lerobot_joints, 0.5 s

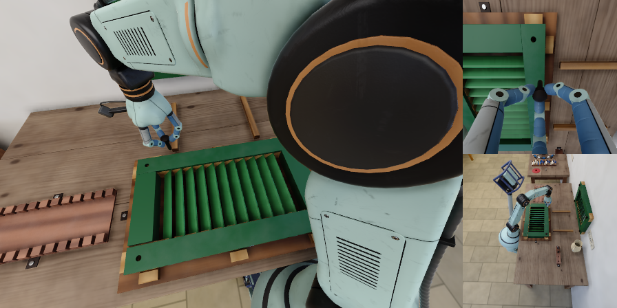R joints -42 15 82 -8 75 73, 380 320 144, 0 -1 -100, 86 -50 1, 18, tips 0 -17 146, 15 8 146, -15 8 146. Torso joints 194. Base. Head -11 56. Camera 46 196 517, 55 -11 -83, -19 -98 0
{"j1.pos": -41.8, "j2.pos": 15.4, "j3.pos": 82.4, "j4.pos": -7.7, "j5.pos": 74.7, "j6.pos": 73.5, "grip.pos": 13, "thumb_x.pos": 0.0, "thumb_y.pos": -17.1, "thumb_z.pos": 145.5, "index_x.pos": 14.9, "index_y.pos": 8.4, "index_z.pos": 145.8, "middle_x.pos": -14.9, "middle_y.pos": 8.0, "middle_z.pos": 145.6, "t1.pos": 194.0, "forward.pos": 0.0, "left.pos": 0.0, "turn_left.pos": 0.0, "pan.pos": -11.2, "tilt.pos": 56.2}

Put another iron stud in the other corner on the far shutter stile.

{"j1.pos": -49.0, "j2.pos": 23.5, "j3.pos": 72.6, "j4.pos": -8.1, "j5.pos": 77.1, "j6.pos": 80.5, "grip.pos": 2, "thumb_x.pos": 0.0, "thumb_y.pos": -1.4, "thumb_z.pos": 137.4, "index_x.pos": -4.8, "index_y.pos": -2.3, "index_z.pos": 133.3, "middle_x.pos": 4.7, "middle_y.pos": -2.5, "middle_z.pos": 133.1, "t1.pos": 194.0, "forward.pos": 0.0, "left.pos": 0.0, "turn_left.pos": 0.0, "pan.pos": -11.2, "tilt.pos": 56.2}
